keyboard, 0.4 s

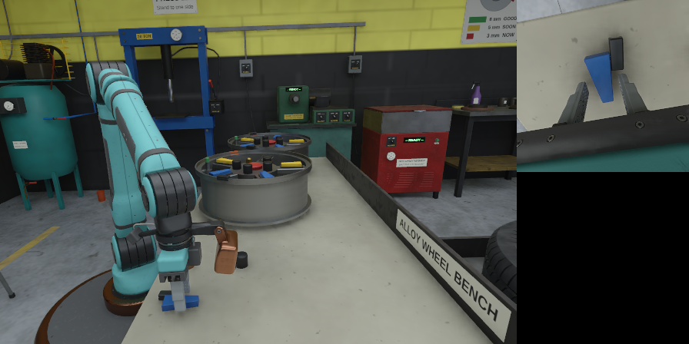R -168 411 522, 0 100 0, -6 0 100, 44. Base. Camera 435, -1 28 96, 100 3 0

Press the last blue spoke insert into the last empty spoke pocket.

> f2 e1 x40
